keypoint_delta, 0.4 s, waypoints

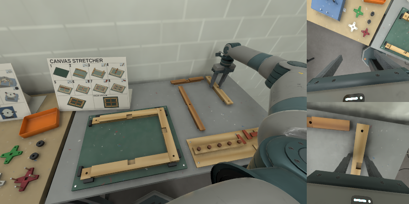R 448 554 700, 0 100 0, 99 0 17, 56. L -513 264 -3, 1 100 0, 75 0 66, 128. Base. Head -25 46. Camera 566, 0 72 69, 100 0 0

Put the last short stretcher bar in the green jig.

R500505500540499506461499493 L500500500 B500500500
